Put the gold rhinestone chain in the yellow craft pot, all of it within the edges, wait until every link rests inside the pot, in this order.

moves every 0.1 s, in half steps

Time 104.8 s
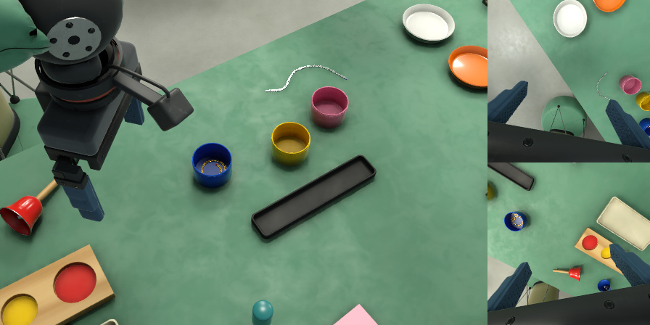C557 R468627328500600500476500403110e347560288 L556629446500600500476500403110e514627552

R498496503500500500460 L498498503
R499498506500506500460
R503502511500514500460
R510508519500522500460
R517514530500530500460
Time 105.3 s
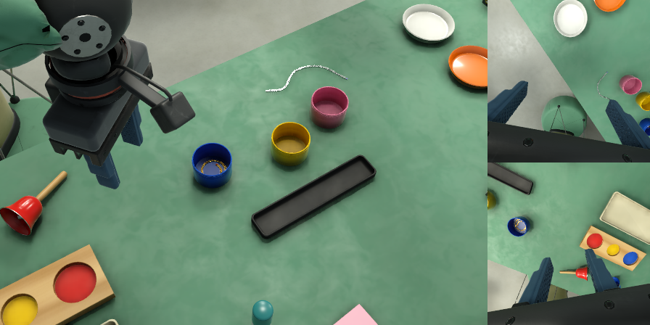C557 R470629330500600500464500407035e349557290 L556629446500600500476500403110e514627552

R524524543500536500472
R529530554500536500500
R532536557498536499500
R534540558498536499500e580484520
R531542559501538498500e583502508
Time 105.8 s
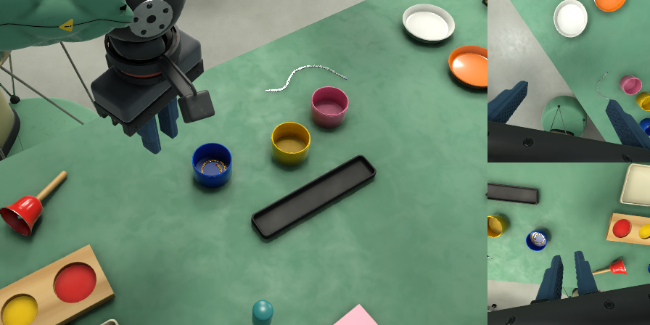C557 R477637343499600499438499422018e364547298 L556629446500600500476500403110e514627552

R531548555503538499500e584516497
R529548551501536498500e584526490 L497496501
R527552550500536500500e586538487
R524554546500536500500e583542487
R524560543501536498500e581536495
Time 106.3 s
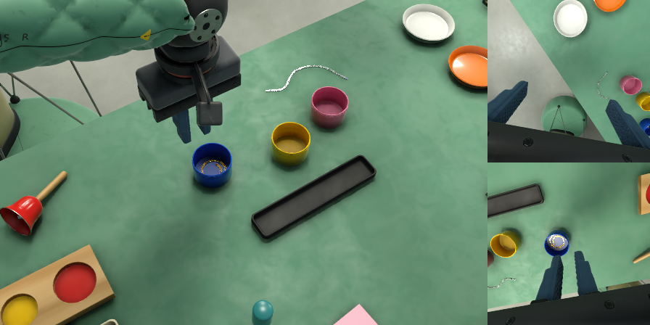C557 R486654357499600500413499451018e383554296 L556629446500600500476500403110e514627552

R520562537501536498500e575538494
R514566531501538498500e572540495
R509564521500538500500e561546489
R504552514500536500500e550536494
R501540507501532498500e537520500
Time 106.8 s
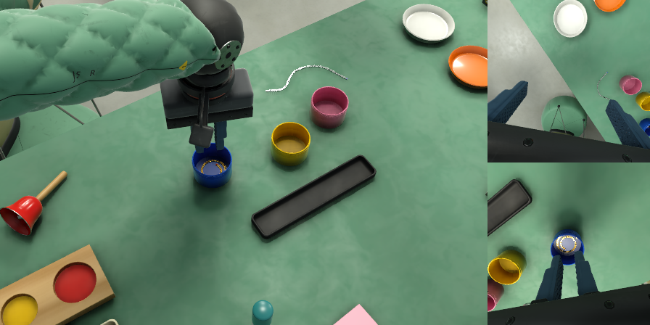C557 R490671363499600500401499483018e396562294 L556629446500600500476500403110e514627552

R500524504499526497500e528504507
R498510503500516500500e523502508
R499502502500506500500e518504505
hold
hold
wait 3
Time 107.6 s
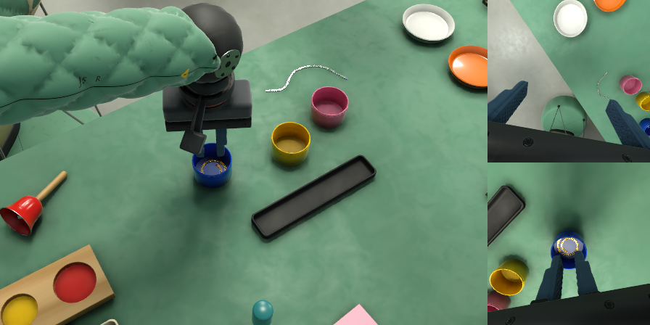C557 R490673363500600500400500493018e398562295 L556629446500600500476500403110e514627552

R496494502
hold
R498494503
R498496503
hold
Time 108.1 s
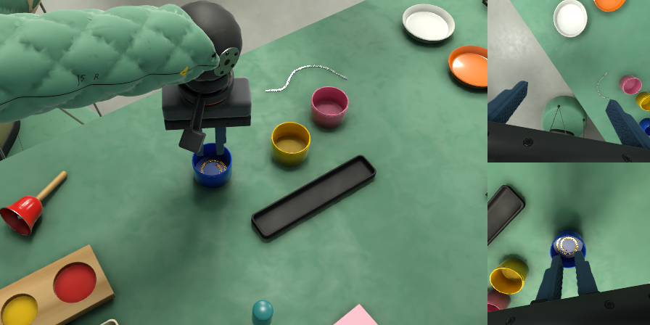C557 R489673363500600500400500493018e398562295 L556629446500600500476500403110e514627552

R499500502
R500508504e523518497
R501522507e529534489
R501542507e538548485
R501556507e543542492
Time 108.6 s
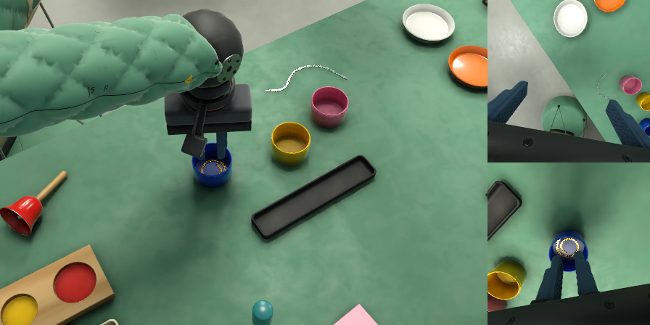C557 R490678364500600500400500493018e401567293 L556629446500600500476500403110e514627552

R499552506e541530500
R498536503
R496522502
R496512502
hold
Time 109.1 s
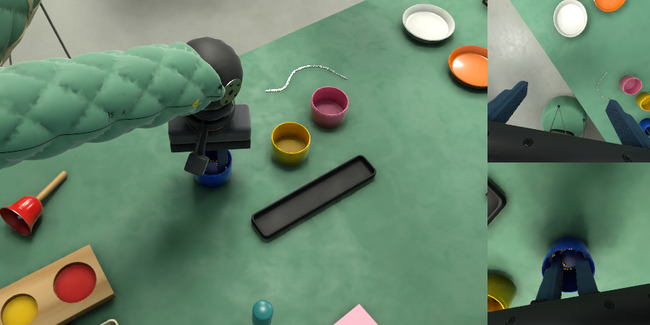C557 R490688365500600500400500493018e405571292 L556629446500600500476500403110e514627552

hold
hold
R501496503
R501496503500500500504
hold
R499498502
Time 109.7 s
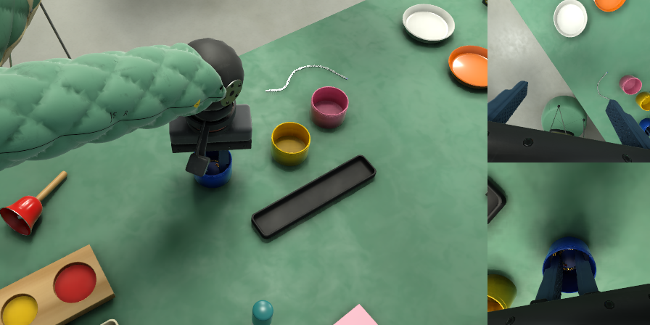C557 R490688365500600500400500493022e406571292 L556629446500600500476500403110e514627552

R499500502
R499502502
hold
hold
R497500501500500500490
R495498502500500500490
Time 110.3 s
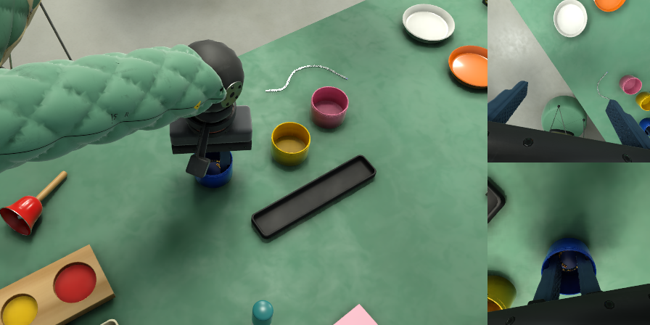C557 R490689365500600501400500493022e406572292 L556629446500600500476500403110e514627552

R495498502500500500490
R497500501500500500493
R499498502500500500494
hold
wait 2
R499496502
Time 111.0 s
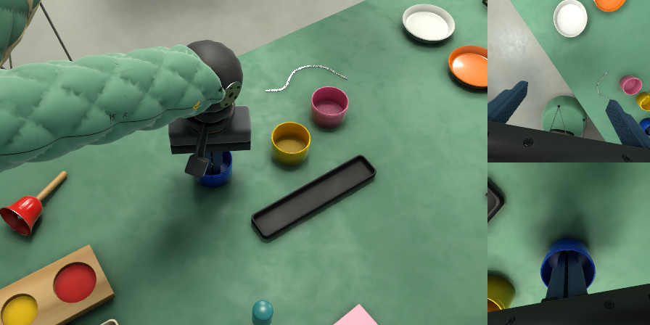C557 R490689365500600501400500492002e406572292 L556629446500600500476500403110e514627552

R501494503
hold
R499496502498500499520
hold
hold
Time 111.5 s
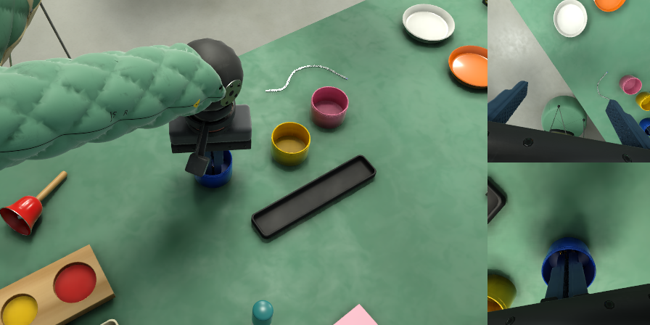C557 R490688365500600500400500492014e406571293 L556629446500600500476500403110e514627552

hold
R499496502
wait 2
R499502502
R499506502
R497506501
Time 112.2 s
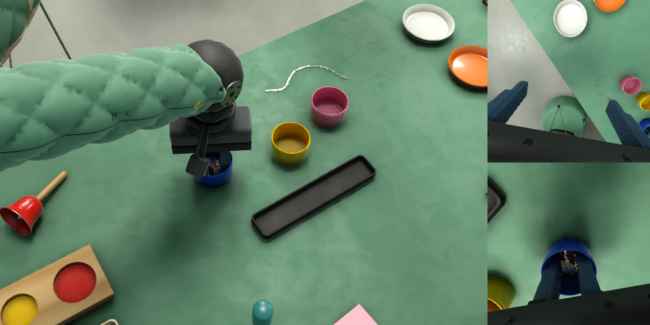C557 R490689365500600500400500492022e407571293 L556629446500600500476500403110e514627552

hold
hold
R499498502500500500478
hold
hold
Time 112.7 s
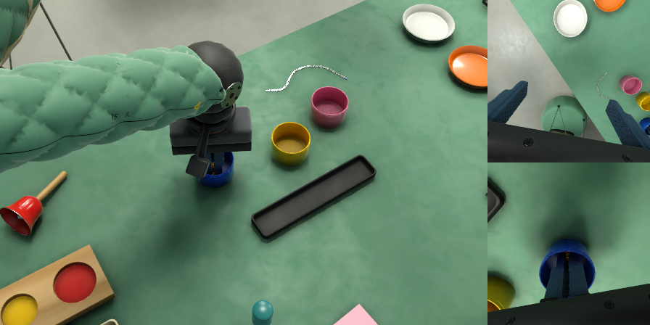C557 R490689365500600500400500492004e407571293 L556629446500600500476500403110e514627552

hold
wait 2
R497490501
R497478501
R498460503
R498444503
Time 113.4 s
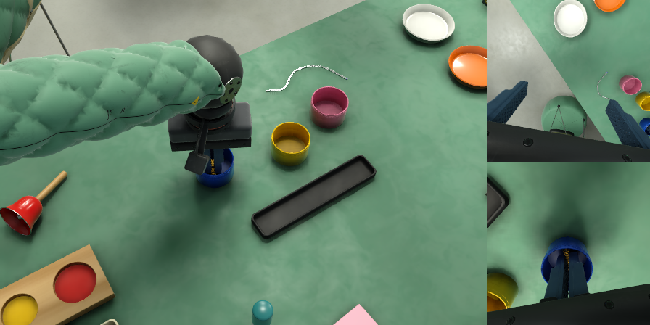C557 R490686365500600500400500493004e404570293 L556629446500600500476500403110e514627552

R499428502e486488501
R501422503e486488501
R509418505e494482510
R524418511e510478519
R551444524e546482533
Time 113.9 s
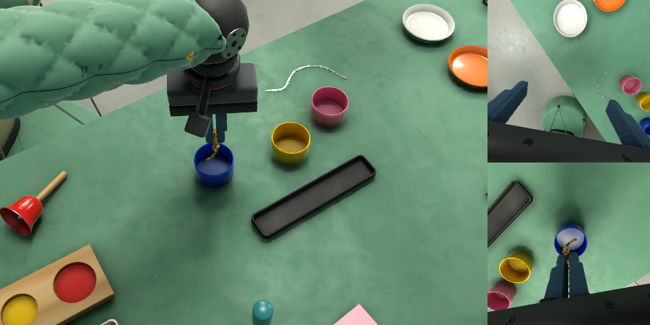C557 R493666366500600500400500493004e398564294 L556629446500600500476500403110e514627552

R573478534e581510532
R584500539e597532528
R583504536e594528533 L499498502
R572502532e581516539
R559500529
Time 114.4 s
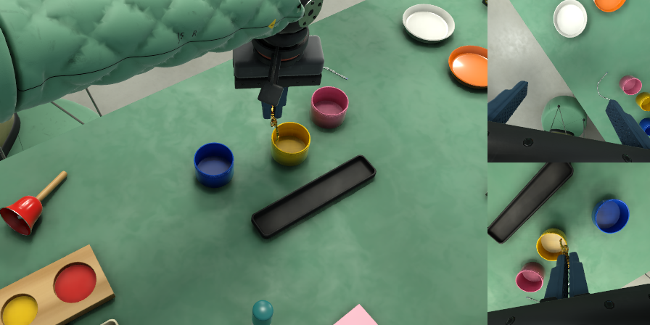C557 R514664374499600500400499493004e418566302 L557630446500600500476500403110e514627552

R539498520 L496494502
R524498511 L497496501
R510498506
hold
hold
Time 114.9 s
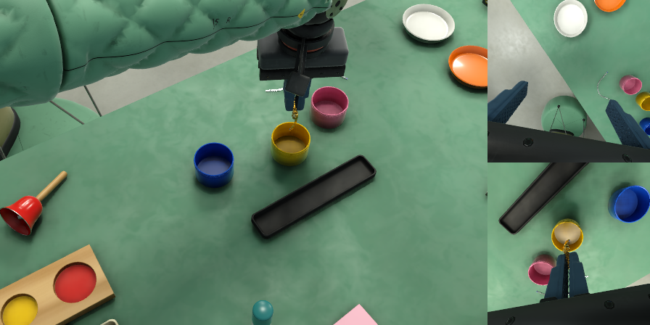C557 R520664377500600500400500492004e423566306 L556629446500600500476500403110e514627552

hold
hold
R498498499 L497496501
hold
R497498498
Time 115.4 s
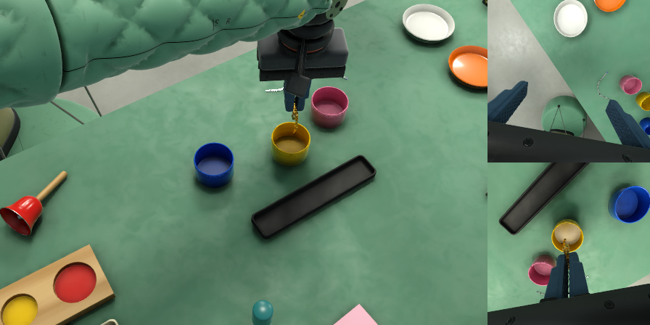C557 R520664377500600500400500493004e423566306 L556629446500600500476500403110e514627552

hold
hold
hold
hold
hold
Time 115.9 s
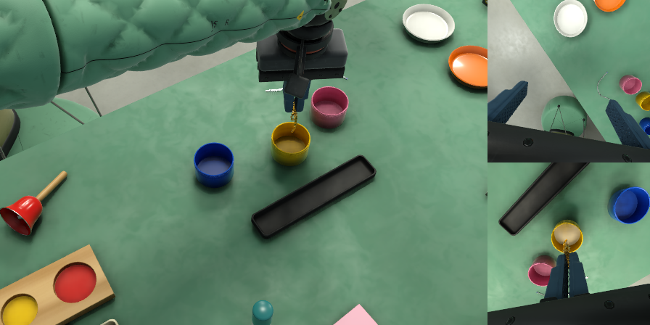C557 R520664377500600500400500493004e423566306 L556629446500600500476500403110e514627552

hold
hold
hold
R499506502
R500518500
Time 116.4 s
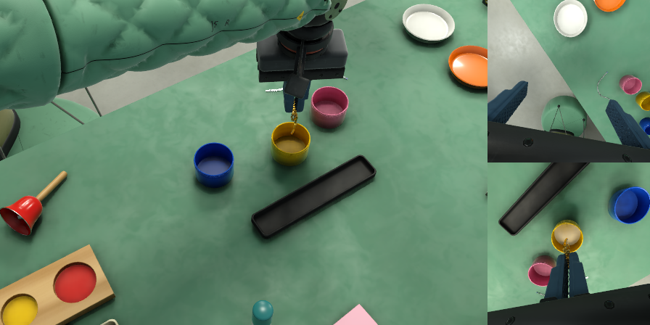C557 R520665377500600500400500493004e423567306 L556629446500600500476500403110e514627552

R499534497
R498548495
R498556492
R499558490e530540496
R499556493
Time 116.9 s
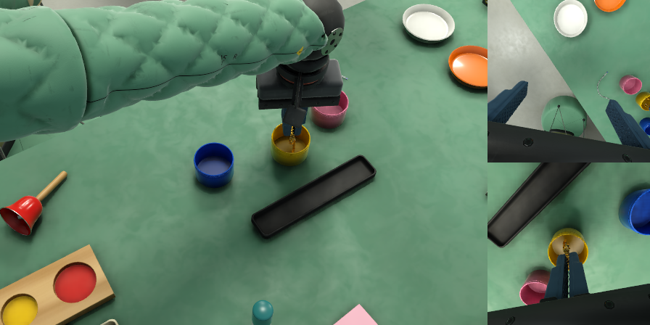C557 R520679375500600500400500493004e427572305 L556629446500600500476500403110e514627552

R499548497
R497534501500500500500
R497520501
R497510501
hold
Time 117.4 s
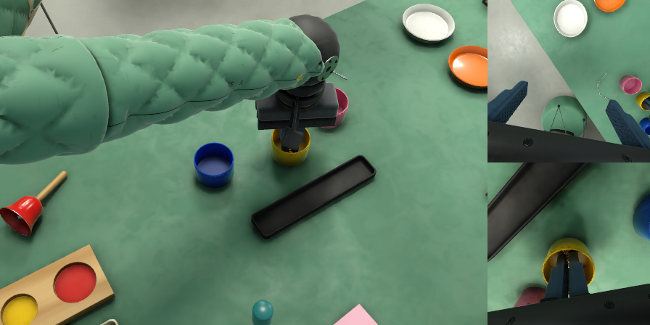C557 R520688374500600500400500493004e430575305 L556629446500600500476500403110e514627552

hold
hold
hold
hold
R501496503
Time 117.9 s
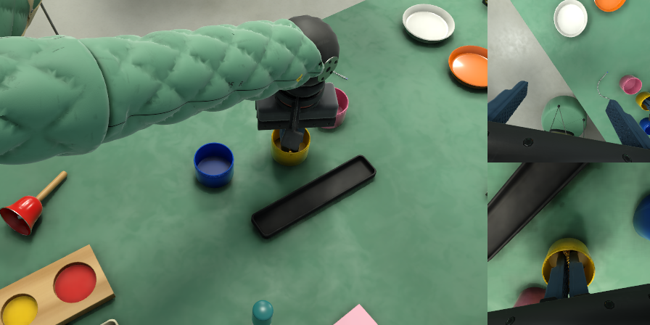C557 R520688375500600500400500493004e430575305 L556629446500600500476500403110e514627552

hold
hold
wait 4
R497498501500500500510
hold
hold
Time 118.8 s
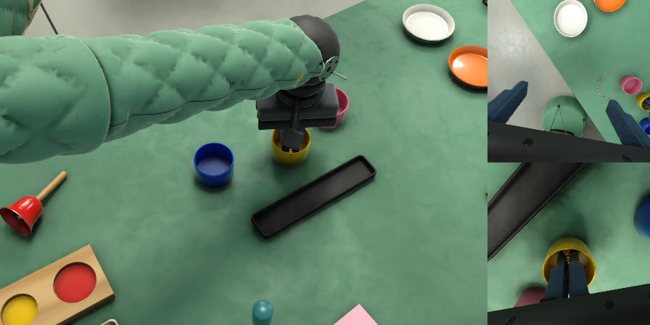C557 R520688375500600500400500493014e430575305 L556629446500600500476500403110e514627552

R499496502
hold
R499490502
R497480501
R497462501
